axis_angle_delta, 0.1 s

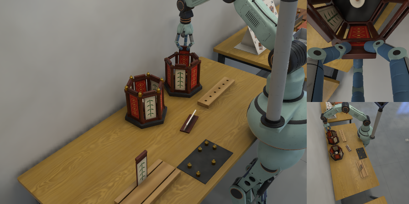R 615 -130 230, 2 0 -100, 100 -2 2, 22, tips 0 -22 147, 20 9 147, -11 7 146. Base. Camera -390 1222 1069, 55 -59 -59, -75 -66 -4

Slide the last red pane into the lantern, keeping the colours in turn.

position: 0.0 0.0 -0.8; rotation: -0.21 -0.98 -0.04 0.2; gripper: 0.7; thumb: 0.0 0.0 0.0; index: -0.3 0.2 -0.2; middle: 0.7 -0.4 -0.4
base: 0.0 0.0 0.0
